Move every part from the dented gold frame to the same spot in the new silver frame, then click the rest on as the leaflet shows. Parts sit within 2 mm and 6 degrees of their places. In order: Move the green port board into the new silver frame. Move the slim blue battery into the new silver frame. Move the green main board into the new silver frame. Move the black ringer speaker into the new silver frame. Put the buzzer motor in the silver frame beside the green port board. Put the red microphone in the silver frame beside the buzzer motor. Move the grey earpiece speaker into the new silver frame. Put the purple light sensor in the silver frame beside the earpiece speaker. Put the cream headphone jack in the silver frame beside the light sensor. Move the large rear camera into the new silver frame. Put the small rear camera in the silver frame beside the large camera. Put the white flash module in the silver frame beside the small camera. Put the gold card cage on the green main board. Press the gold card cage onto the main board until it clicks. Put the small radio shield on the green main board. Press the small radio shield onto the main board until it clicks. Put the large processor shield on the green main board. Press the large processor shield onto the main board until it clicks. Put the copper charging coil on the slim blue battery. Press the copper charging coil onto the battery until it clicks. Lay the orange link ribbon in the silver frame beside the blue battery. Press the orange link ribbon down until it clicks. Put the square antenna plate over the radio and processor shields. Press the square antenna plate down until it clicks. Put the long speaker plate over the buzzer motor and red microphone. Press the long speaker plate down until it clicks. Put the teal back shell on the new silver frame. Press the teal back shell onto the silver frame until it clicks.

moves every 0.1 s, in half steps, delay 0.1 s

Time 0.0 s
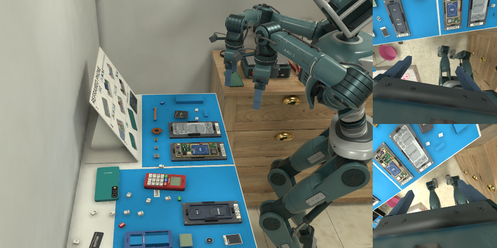C535 R545704621500600500528500596110e578666686 L559683548501600500527500596110e604636488

hold
B504502505
B513508518
B524516534
B534523549
B542529560
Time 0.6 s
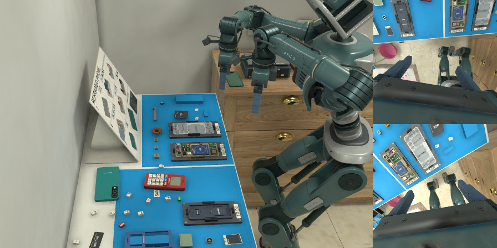C535 R536703611500600500521500598110e568666681 L555682539501600499521500598110e604636484

B546532565
B545532565
B542529561
B535524552
B526517538
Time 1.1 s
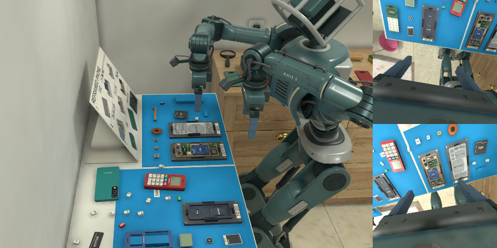C535 R510704573500600500497500600110e525666649 L546683508501600500497500600110e606636467

B514510521
hold
hold
hold
hold
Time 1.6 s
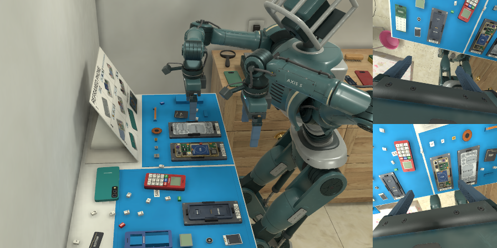C535 R507704564500600500492500600110e514666637 L546682501501600500491500600110e608636461

hold
hold
hold
R509518505500518500460e501490514
R520540513501538503460e500494525
R532562521501558503460e498510529
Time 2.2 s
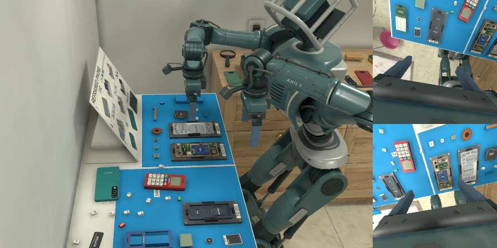C535 R507705564500600500497500600106e514665638 L545683501501600500491500600110e608636461

R541580526501574503460
R543588530501582503460
R545586531503584504460
R545586531503584504460
R544588528503582504460
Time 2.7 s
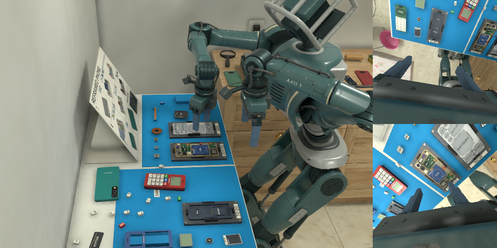C535 R518726572497600503560500580061e514672646 L545683501501600500491500600110e608636461

R544588528504582502461
R541584529504580500500
R535568523504566500500
R526548516502548501500
R514524507500526500500
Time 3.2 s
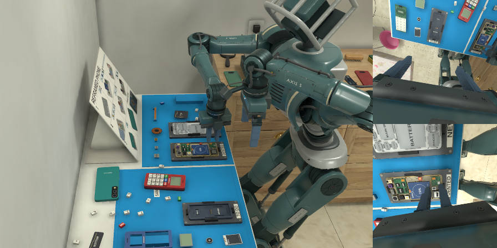C535 R529749579499600508598500520016e514684648 L545683501501600500491500600110e608636461

hold
hold
hold
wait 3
R500508504
R499514506501500503500
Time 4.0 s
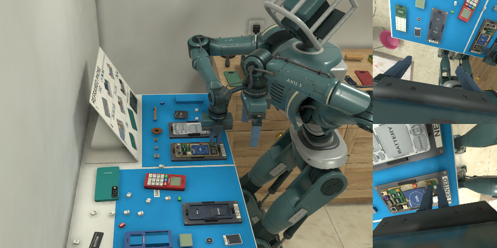C535 R530752580500600508600500509013e514686649 L545683501501600500491500600110e608636461

R500514504
R502510501
hold
hold
R500502500501500498497
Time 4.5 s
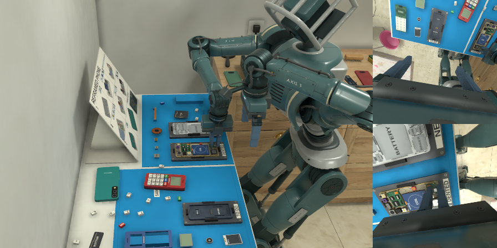C535 R530754581498600508600501508013e514687649 L545683501501600500491500600110e608636461

hold
R500502500500500500497
R500502500500500500497
hold
hold
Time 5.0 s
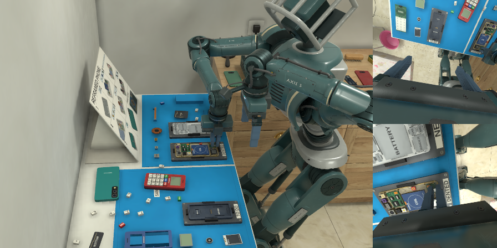C535 R530754581499600508600500509007e514687649 L545683501501600500491500600110e608636461

hold
R500498500
R500492500
R500484500
R500482504
R498486521
R496490546
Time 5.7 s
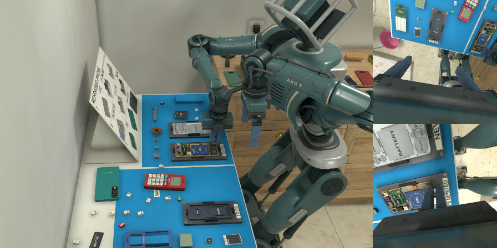C535 R530751582499600509600500509007e514686650 L545683501501600500491500600110e608636461

R494496576
R492500596
R492502604
R493502603
R495502586e544486587
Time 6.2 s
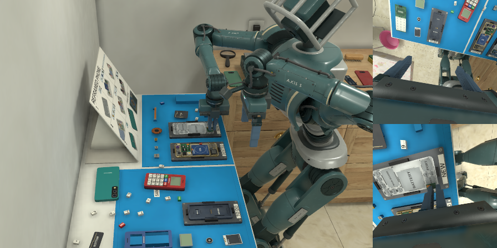C535 R528751605499600508600500509007e520684672 L545683501501600500491500600110e608636461

R496502559e534490559
R497502530e517492527
Re504496509
hold
hold
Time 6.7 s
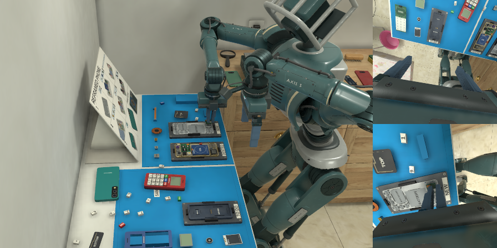C535 R528751616499600508600500509007e528681685 L545683501501600500491500600110e608636461

hold
R500500500
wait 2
R498510499
R497518501
R499518502
R500512500
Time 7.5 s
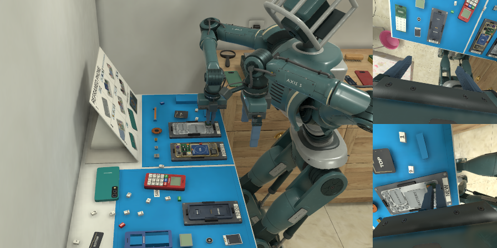C535 R527753616499600509600500509007e527682685 L545683501501600500491500600110e608636461

hold
hold
R500502500500500500503
hold
R500500500
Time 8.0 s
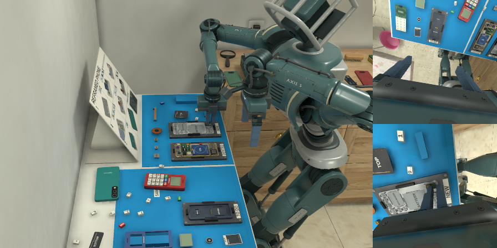C535 R527754616499600509600500509010e527683685 L545683501501600500491500600110e608636461

R500492500
R497482496499496502500
R491480479497478501500
R487486457496456498540
R477494431496430498540
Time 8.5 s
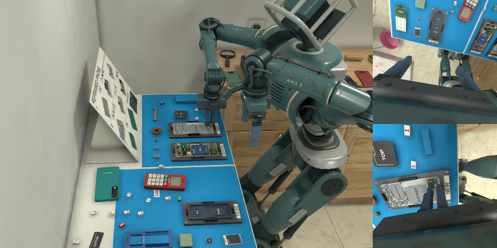C535 R526751613498600507598500520010e527682684 L545682501501600500491500600110e608636461

R471498410496408498540
R468500402497398496540
R468500402497396496532e467494412
R468502402496396495500e474494416
R468504406496400495500
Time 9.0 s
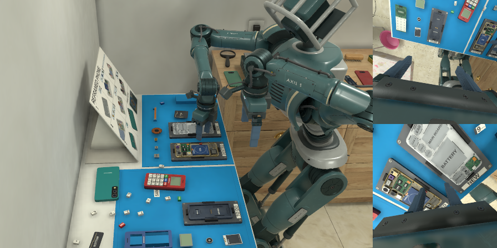C535 R518751588497600502547499588052e517681663 L545682501501600500491500600110e608636461

R475506423497418496500
R483504446499440497500
R490502472500468500500
R498500492500490500500
hold
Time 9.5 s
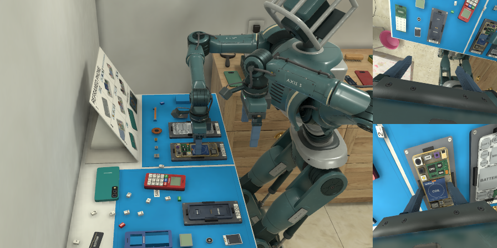C535 R513752573500600501492499600062e514681647 L545683501501600500491500600110e608636461

hold
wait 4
R497508501
R497514501
R500514500
R500510500
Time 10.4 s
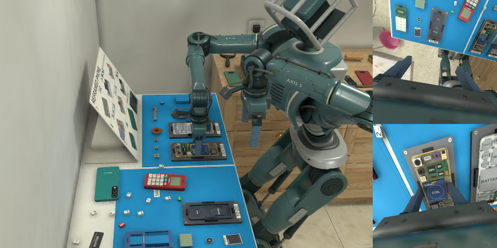C535 R513753573500600501492499600062e514682647 L545683501501600500491500600110e608636461

hold
hold
hold
R500500500500500500492
hold
hold
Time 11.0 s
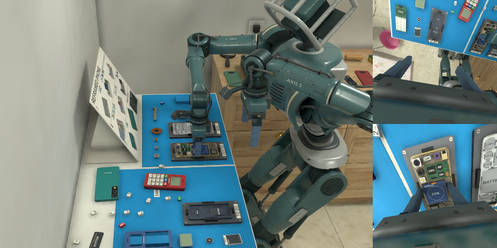C535 R513754573500600500492500600059e514683647 L545683501501600500491500600110e608636461

hold
R500498500
R500494500
R500488500
R500486500
R501488512
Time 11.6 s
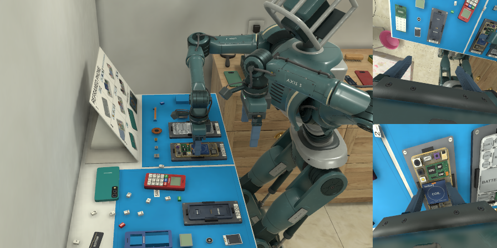C535 R513753573500600501492499600056e514682647 L545683501501600500491500600110e608636461

R498492533
R495494561
R493498587
R491500602
R491502606
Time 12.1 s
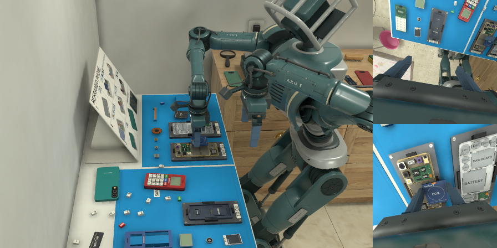C535 R512751585500600500492500600056e516680659 L545683501501600500491500600110e608636461

R492504596
R496504572
R497502544
R499500520
hold
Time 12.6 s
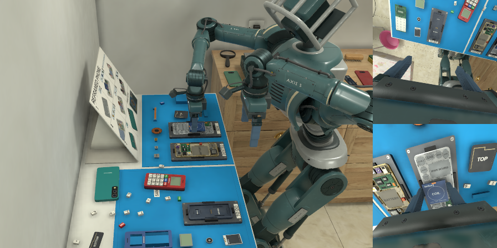C535 R510752607500600500492500600056e524680680 L545683501501600500491500600110e608636461

hold
R499500497500500500500
hold
R500500500
hold
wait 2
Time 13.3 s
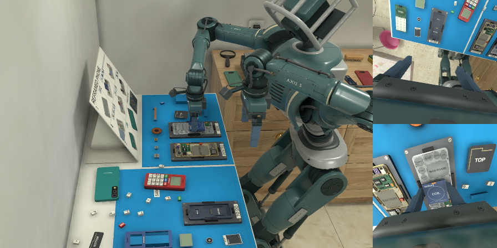C535 R510752608500600500492500600056e524680680 L545683501501600500491500600110e608636461

R500506500
R499512502500498500500
R499514502
R500510500
R501506498
hold
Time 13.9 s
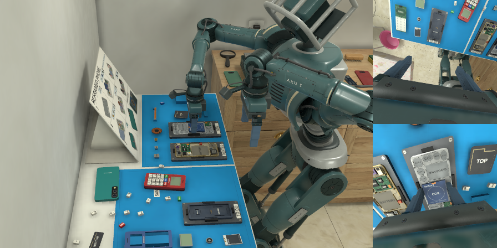C535 R510754608499600500491500600056e524681680 L545682501501600500491500600110e608636461

hold
hold
R500502500498500499504
hold
hold
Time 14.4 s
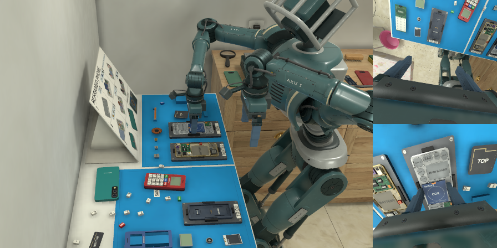C535 R510754608500600500491500600060e524681680 L545683501501600500491500600110e608636461

hold
R500498500e497488496
R500490500e498484499
R507486499e501490503
R518490500e503498506
